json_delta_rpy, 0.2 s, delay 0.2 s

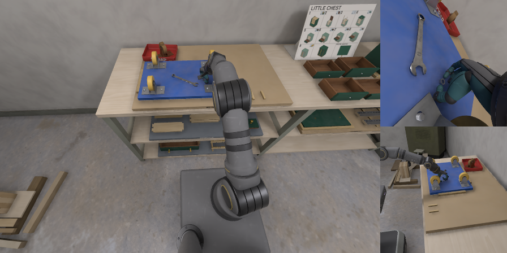R 663 38 48, 4 -10 -99, 96 30 1, 12, tips 15 22 90, 15 57 91, 5 36 62. Base. Camera 10 155 592, 53 -3 -84, -5 -100 0

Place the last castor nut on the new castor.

{"arm": {"grip": 0.07, "thumb": {"thumb_x": 0.0, "thumb_y": 5.2, "thumb_z": 0.0}, "index": {"index_x": 0.0, "index_y": -5.0, "index_z": -0.1}}}
